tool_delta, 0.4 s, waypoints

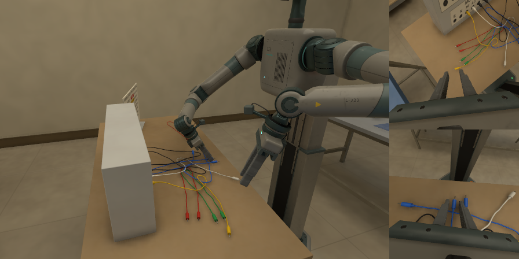R 91 629 1079, 56 81 13, 23 0 -97, 30. L 157 401 569, -34 94 8, 20 -1 98, 34. Base. Camera 646, 0 40 92, 100 -1 0

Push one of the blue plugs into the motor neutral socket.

R500500500500500501470 L500500500 B500500500
